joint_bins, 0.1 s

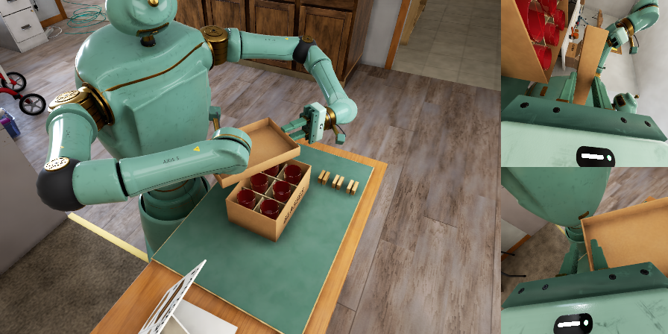R joints 114 33 -97 95 -69 116 -134, 385 -90 218, -71 29 -64, 38 93 0, 24. L joints 90 53 -95 88 -28 89 -42, 468 135 178, -36 -93 1, 0 1 100, 29. Torso joints 244. Base. Camera 868 -468 759, -48 53 -70, 77 64 -4

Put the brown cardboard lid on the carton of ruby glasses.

130 137 128 132 132 120 139 56 128 128 128 128 128 128 128 47 128 128 128 128
